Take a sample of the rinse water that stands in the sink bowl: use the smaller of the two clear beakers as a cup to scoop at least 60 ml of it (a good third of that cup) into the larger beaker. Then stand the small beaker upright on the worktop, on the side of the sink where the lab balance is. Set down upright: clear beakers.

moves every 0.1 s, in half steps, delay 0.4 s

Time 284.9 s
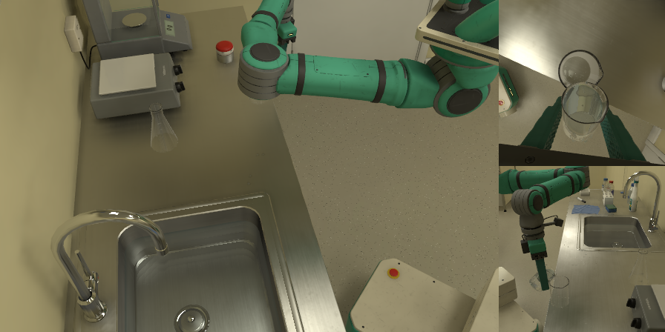C548 R512736568489599506454490588055e504665469

R500498506520496483500
R500498506520498483500
R501496504519498482500e506540463
R500496503517498483500
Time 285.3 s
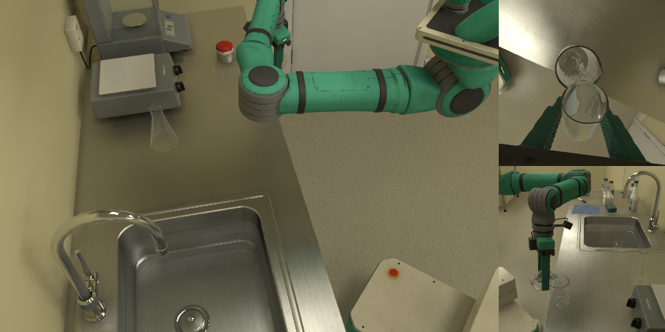C548 R512736569501598520451483585055e504673460

R499494501517498483500
R500494503519498482500
R499492501520498480500
R497490500520500478500
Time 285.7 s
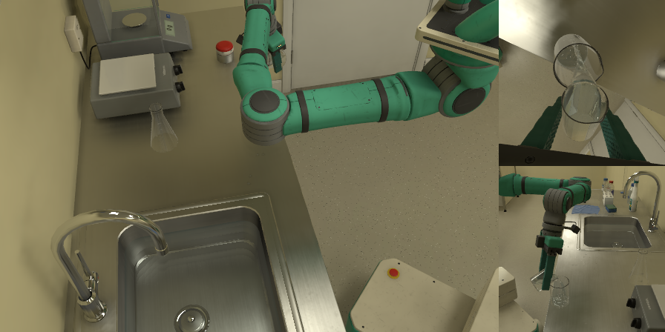C548 R513735570513593534446478581055e505683451

R499490499520500475500
R499488499520500475500
R497488497521500476500e519554479
R497486497520500478500
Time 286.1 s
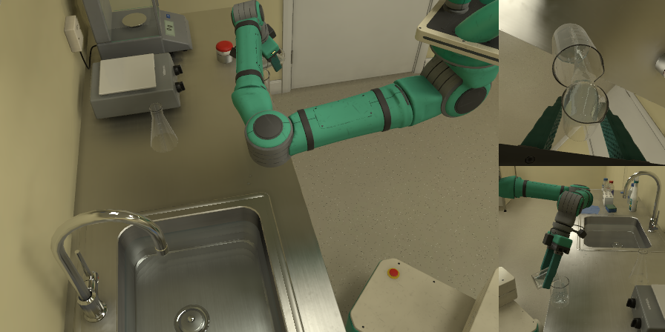C548 R512734571525584547442474577055e507693444

R499490499514500483500
R500494500509500489500
R499496501504500493500
hold
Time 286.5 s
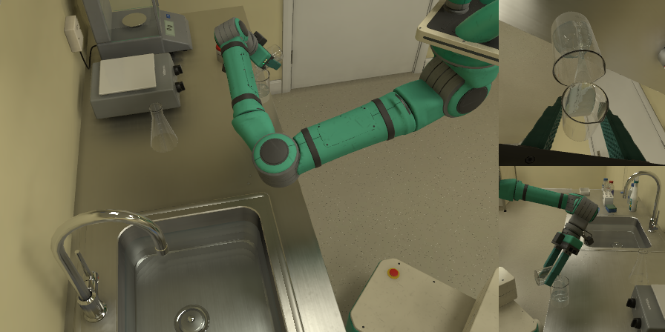C548 R512731570540570559437474573055e511706439

hold
hold
R500500497
hold
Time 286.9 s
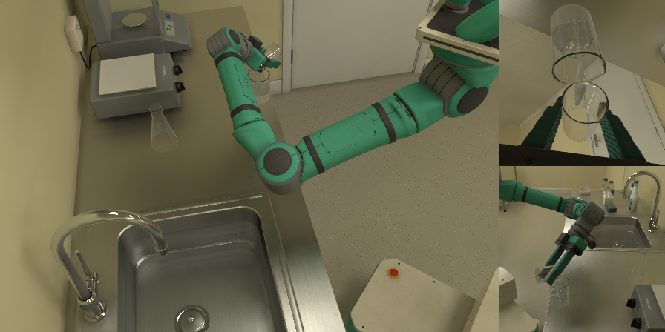C548 R511730570545563563435474572054e514712438

hold
hold
hold
R500500500
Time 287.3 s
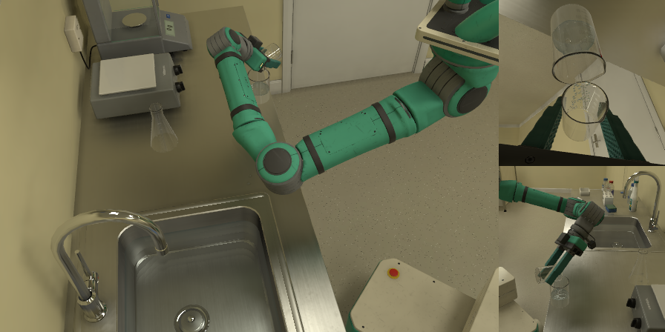C548 R511730570545563563435474572054e514712438

hold
R499500499
R494498491496502504500
R489498480489502511500
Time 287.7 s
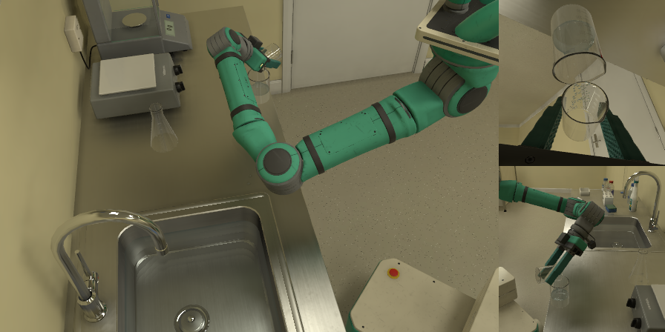C548 R511730570545563563435474572054e514712438

R482496464480504517500
R476494453476504521500
R474492447476504524500e487422487
R472494446474506525500
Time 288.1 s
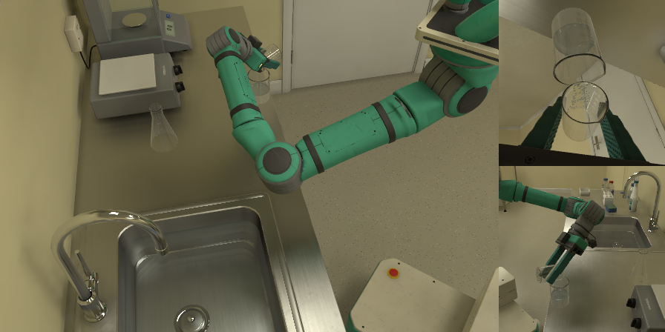C548 R511730568544566561436475573054e513711438

R471496447473506524500
R471496447473504527500
R471496447473504527500
R469498446474504525500e500434492
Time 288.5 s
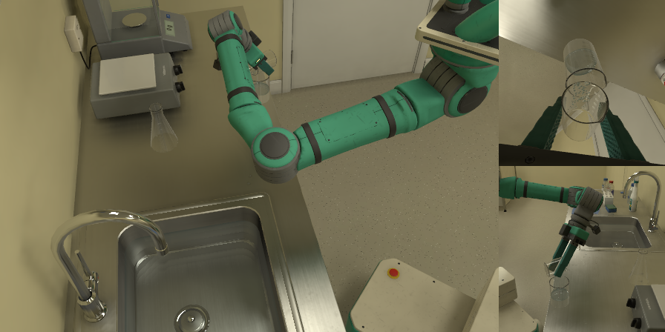C548 R505729558533581548442478579054e511698435

R472500446476502527500
R472498446476502529500
R468500447474502528500
R468502447476502527500
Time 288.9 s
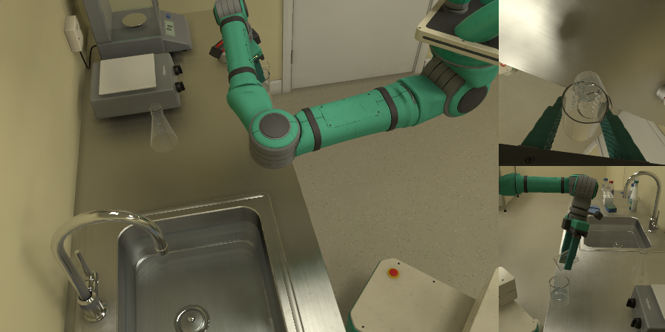C548 R499728547517594529449483584054e509683434

R467502446477502528500e509452492
R467504446477502528500e509452492
R469506446477502528500e509458494
R471506447478500529500e509464494
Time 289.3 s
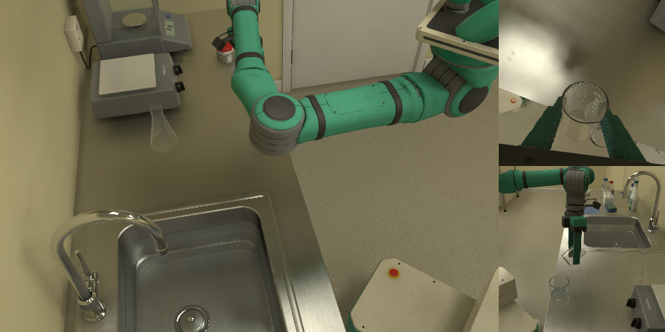C548 R492729535497599511453489588054e510671432

R469506449480500531500e507468496
R469508449480500531500e506472497
R469508449480500531500e507476499
R469508449480500531500e506480500
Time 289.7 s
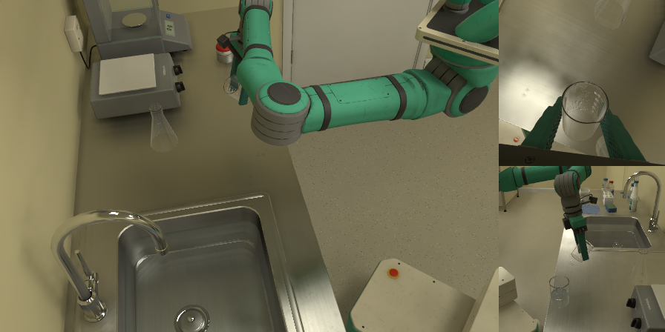C548 R485730523476597494456494590054e512661430

R469510449480500531500e503484500
R469510449481500532500e501488501
R471518450483500531500e500498503
R474532453484500530500e494512506
